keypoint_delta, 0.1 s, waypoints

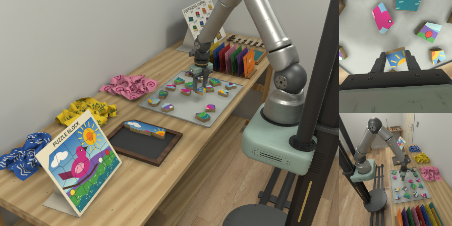R 156 786 1482, 0 100 0, 83 0 56, 46. Base. Camera 1651, 1 53 85, 100 -1 0

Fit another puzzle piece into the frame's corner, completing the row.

R488498471516500489484500511 B500501500
